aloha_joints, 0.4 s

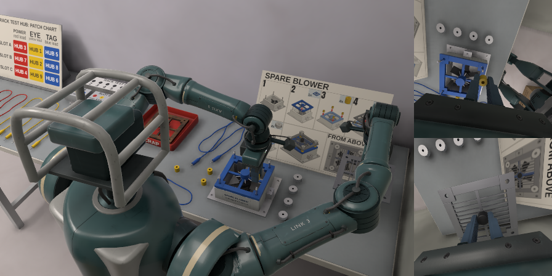R joints 101 35 -102 50 -79 91 -89, 608 -335 144, 1 1 -100, 97 22 1, 22. L joints 113 -2 -104 81 -65 80 1, 415 -90 155, 1 0 -100, -98 -21 -1, 17. Torso joints 366. Base. Camera -224 -486 968, 56 50 -66, 62 -78 -7
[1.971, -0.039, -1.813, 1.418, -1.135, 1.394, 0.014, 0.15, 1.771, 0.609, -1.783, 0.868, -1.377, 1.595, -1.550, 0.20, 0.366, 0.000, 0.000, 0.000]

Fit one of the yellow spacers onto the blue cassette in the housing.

[1.946, -0.040, -1.833, 1.428, -1.158, 1.366, 0.021, 0.10, 1.771, 0.608, -1.783, 0.867, -1.377, 1.595, -1.550, 0.12, 0.366, 0.000, 0.000, 0.000]
